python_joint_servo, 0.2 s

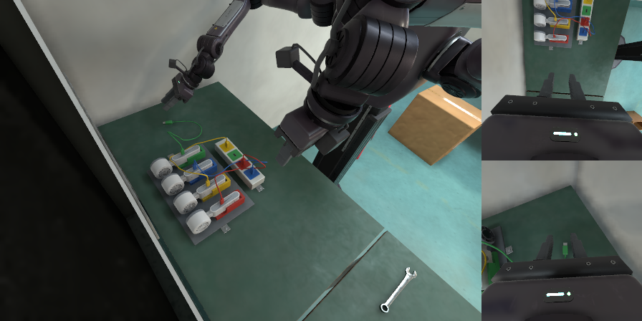R joints 57 79 -81 100 -22 -35 110, 578 -462 107, 70 -26 -66, -35 -94 0, 34. L joints 134 14 -133 62 -75 60 43, 585 136 408, 1 -22 -98, -100 0 -1, 29. Torso joints 747. Base. Camera 841 284 734, -42 -45 -79, -79 61 7
right.servo_j([0.990, 1.374, -1.416, 1.738, -0.382, -0.611, 1.919])
right.gripper.move(0.034)
left.servo_j([2.338, 0.242, -2.314, 1.083, -1.318, 1.048, 0.756])
left.gripper.move(0.029)
torso.move(0.747)
base.move(0.000, 0.000, 0.000)

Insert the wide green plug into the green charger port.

right.servo_j([0.994, 1.342, -1.414, 1.700, -0.393, -0.604, 1.916])
left.servo_j([2.310, 0.202, -2.353, 1.022, -1.307, 1.086, 0.735])
base.move(-0.017, 0.000, 0.000)
